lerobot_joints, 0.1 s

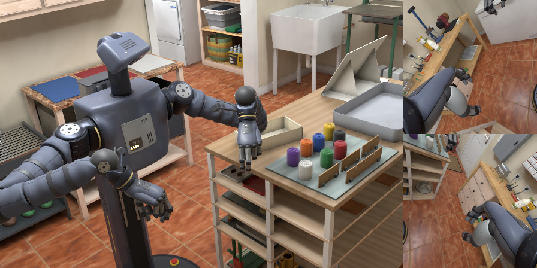R joints 78 68 -63 128 87 -69 15, 441 -192 222, 0 0 -100, 71 71 0, 26, tips 15 26 124, 24 67 126, 7 67 125, -10 40 66, -22 39 60. L joints 46 47 -21 128 75 -97 12, 440 186 222, 0 0 -100, -70 71 0, 64, tips 15 -7 124, 24 -86 126, 6 -87 125, -10 -40 66, -22 -39 59. Torso joints 673. Base. Camera 1297 -718 973, -68 58 -45, 68 73 -9
{"right_j1.pos": 78.4, "right_j2.pos": 67.9, "right_j3.pos": -63.3, "right_j4.pos": 127.8, "right_j5.pos": 86.9, "right_j6.pos": -69.3, "right_j7.pos": 15.3, "right_grip.pos": 27, "right_thumb_x.pos": 14.9, "right_thumb_y.pos": 26.1, "right_thumb_z.pos": 124.0, "right_index_x.pos": 23.9, "right_index_y.pos": 67.2, "right_index_z.pos": 125.5, "right_middle_x.pos": 6.6, "right_middle_y.pos": 67.1, "right_middle_z.pos": 124.9, "right_ring_x.pos": -10.1, "right_ring_y.pos": 40.3, "right_ring_z.pos": 65.9, "right_little_x.pos": -21.7, "right_little_y.pos": 39.2, "right_little_z.pos": 59.8, "left_j1.pos": 46.1, "left_j2.pos": 47.0, "left_j3.pos": -20.7, "left_j4.pos": 127.9, "left_j5.pos": 75.3, "left_j6.pos": -96.9, "left_j7.pos": 11.5, "left_grip.pos": 67, "left_thumb_x.pos": 15.2, "left_thumb_y.pos": -7.1, "left_thumb_z.pos": 124.0, "left_index_x.pos": 24.0, "left_index_y.pos": -85.8, "left_index_z.pos": 125.7, "left_middle_x.pos": 5.9, "left_middle_y.pos": -86.7, "left_middle_z.pos": 124.7, "left_ring_x.pos": -9.7, "left_ring_y.pos": -40.3, "left_ring_z.pos": 65.8, "left_little_x.pos": -21.6, "left_little_y.pos": -39.3, "left_little_z.pos": 59.5, "t1.pos": 673.2, "forward.pos": 0.0, "left.pos": 0.0, "turn_left.pos": 0.0}

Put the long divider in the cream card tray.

{"right_j1.pos": 78.4, "right_j2.pos": 67.9, "right_j3.pos": -63.3, "right_j4.pos": 127.9, "right_j5.pos": 86.9, "right_j6.pos": -69.3, "right_j7.pos": 15.4, "right_grip.pos": 27, "right_thumb_x.pos": 14.9, "right_thumb_y.pos": 26.7, "right_thumb_z.pos": 123.8, "right_index_x.pos": 23.9, "right_index_y.pos": 67.3, "right_index_z.pos": 125.6, "right_middle_x.pos": 6.6, "right_middle_y.pos": 67.2, "right_middle_z.pos": 124.9, "right_ring_x.pos": -10.1, "right_ring_y.pos": 40.2, "right_ring_z.pos": 65.9, "right_little_x.pos": -21.5, "right_little_y.pos": 39.2, "right_little_z.pos": 59.8, "left_j1.pos": 46.1, "left_j2.pos": 47.0, "left_j3.pos": -20.7, "left_j4.pos": 128.0, "left_j5.pos": 75.3, "left_j6.pos": -96.9, "left_j7.pos": 11.6, "left_grip.pos": 66, "left_thumb_x.pos": 14.9, "left_thumb_y.pos": -7.9, "left_thumb_z.pos": 124.1, "left_index_x.pos": 24.0, "left_index_y.pos": -85.4, "left_index_z.pos": 125.7, "left_middle_x.pos": 5.9, "left_middle_y.pos": -86.9, "left_middle_z.pos": 124.8, "left_ring_x.pos": -9.7, "left_ring_y.pos": -40.3, "left_ring_z.pos": 65.8, "left_little_x.pos": -21.4, "left_little_y.pos": -39.3, "left_little_z.pos": 59.1, "t1.pos": 673.2, "forward.pos": 23.5, "left.pos": 1.2, "turn_left.pos": 6.6}
